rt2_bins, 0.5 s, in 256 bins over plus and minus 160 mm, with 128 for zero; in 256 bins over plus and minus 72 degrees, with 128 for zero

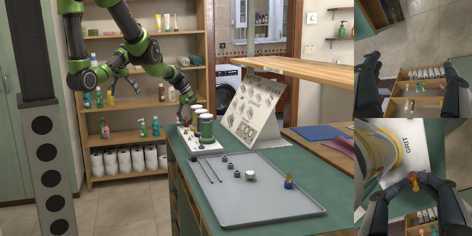R 552 152 921, -9 2 -100, -88 47 9, 14, tips 0 -15 144, 12 17 147, -12 15 146. L 344 462 1051, 17 10 -98, -78 62 -7, 126, tips 0 75 145, 12 -74 147, -12 -74 147. Base. Camera -161 -1172 1345, 43 86 -26, 89 -46 -5

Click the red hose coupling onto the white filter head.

0 128 128 130 128 128 128 255 128 118 133 128 138 132 128 136 132 128 128 128 128 128 128 0 128 128 128 128 128 128 128 128 128 128 128 128
